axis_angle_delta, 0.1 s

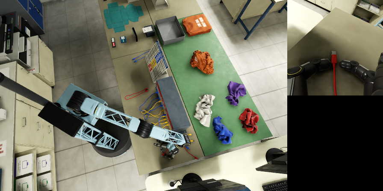R 69 -714 11, -61 38 -69, 38 91 15, 20, tips 0 -23 157, 30 122 159, 0 20 160, -30 125 157. Camera -26 -639 1659, 30 22 -93, 48 -88 -5

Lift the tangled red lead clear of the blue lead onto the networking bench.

position: 0.0 0.0 0.0; gripper: 1.1; thumb: 0.0 0.5 0.0; index: 0.0 0.2 -0.2; middle: 0.0 -0.5 0.0; ring: 0.0 0.0 0.0
